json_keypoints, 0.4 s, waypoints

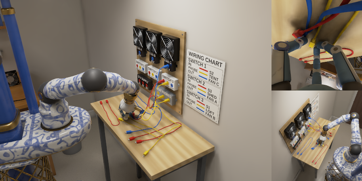R 429 67 17, -9 44 -89, -96 -28 -4, 18, tips 0 -34 146, 6 4 147, -8 4 147. Base. Camera 179 -1123 771, 23 87 -44, 96 -28 -4
{"arm": {"points": [439.9, 13.9, 123.9, 446.8, 72.2, 17.6, 410.8, 61.7, 16.1], "thumb": [0.0, -33.8, 146.3], "index": [6.3, 4.3, 146.9], "middle": [-7.8, 4.4, 147.2]}, "base": [0.0, 0.0, 0.000]}

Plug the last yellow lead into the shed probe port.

{"arm": {"points": [440.7, 9.7, 122.0, 447.9, 67.9, 15.6, 411.2, 57.2, 14.1], "thumb": [0.0, -34.3, 145.9], "index": [10.0, 3.8, 146.6], "middle": [-6.8, 4.1, 146.8]}, "base": [-0.1, -0.4, 0.000]}
